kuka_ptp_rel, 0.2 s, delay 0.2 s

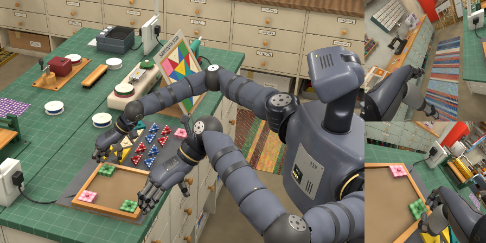R joints 74 77 -86 84 74 -43 23, 572 -527 911, 0 0 -100, 99 -15 0, 11, tips 17 28 107, 18 66 108, 7 43 74, -10 41 64, -21 39 58. L joints 105 17 -78 97 70 -98 76, 537 -7 1171, 0 0 -100, -100 0 0, 96, tips 15 12 123, 21 -106 124, 4 -106 125, -13 -107 122, -28 -104 102. Torso joints 694. Camera 851 926 2064, -30 -78 -56, -94 35 1

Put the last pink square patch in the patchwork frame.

R: PTP_REL {A1 -2.16, A2 8.71, A3 -0.08, A4 6.93, A5 -0.36, A6 2.23, A7 1.27}
R: GRIP(12.0)
R: SET_ring({ring_x 0.0, ring_y -0.3, ring_z 0.9})
L: PTP_REL {A1 -0.05, A2 0.12, A3 0.00, A4 0.01, A5 -0.01, A6 0.08, A7 -0.09}
